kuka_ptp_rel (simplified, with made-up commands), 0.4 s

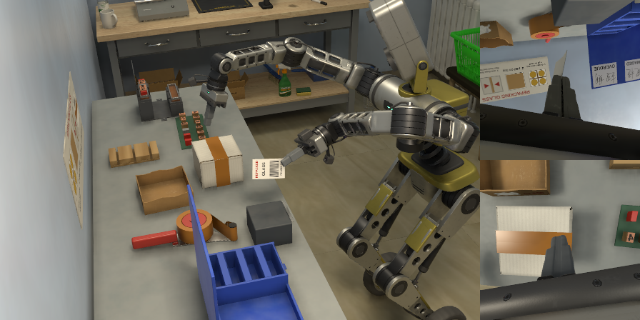R joints 118 36 -121 51 113 -75 7, 631 -344 180, 34 2 -94, 6 -100 0, 0. L joints 120 16 -116 115 -142 82 -87, 535 32 189, 95 4 -32, 8 94 34, 0. Torso joints 280. Base. Camera 1227 1328 1096, -33 -79 -52, -91 42 -6

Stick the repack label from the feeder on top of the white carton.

L: PTP_REL {A1 -8.28, A2 3.20, A3 11.69, A4 -4.39, A5 -1.64, A6 -5.01, A7 21.64}
L: GRIP(0.0)
